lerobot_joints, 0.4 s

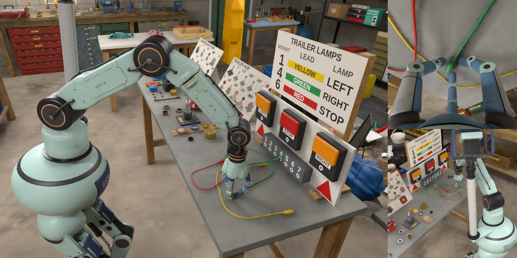R joints 7 47 84 2 42 47, 562 -69 842, 1 0 -100, 57 -82 0, 30, tips 0 -23 147, 20 12 146, -20 12 147. Torso joints 288. Base. Camera 430 -835 1545, -2 87 -50, 100 2 1
{"j1.pos": 6.9, "j2.pos": 47.0, "j3.pos": 83.9, "j4.pos": 1.6, "j5.pos": 41.6, "j6.pos": 47.3, "grip.pos": 21, "thumb_x.pos": 0.0, "thumb_y.pos": -22.7, "thumb_z.pos": 146.5, "index_x.pos": 20.1, "index_y.pos": 11.6, "index_z.pos": 146.5, "middle_x.pos": -20.3, "middle_y.pos": 11.9, "middle_z.pos": 146.8, "t1.pos": 288.3, "forward.pos": 0.0, "left.pos": 0.0, "turn_left.pos": 0.0}

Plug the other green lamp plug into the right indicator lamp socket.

{"j1.pos": 6.8, "j2.pos": 48.2, "j3.pos": 83.5, "j4.pos": 1.6, "j5.pos": 40.8, "j6.pos": 47.3, "grip.pos": 21, "thumb_x.pos": 0.0, "thumb_y.pos": -23.4, "thumb_z.pos": 145.7, "index_x.pos": 20.6, "index_y.pos": 11.6, "index_z.pos": 145.8, "middle_x.pos": -20.7, "middle_y.pos": 12.3, "middle_z.pos": 146.1, "t1.pos": 288.3, "forward.pos": -0.1, "left.pos": 0.0, "turn_left.pos": 0.0}
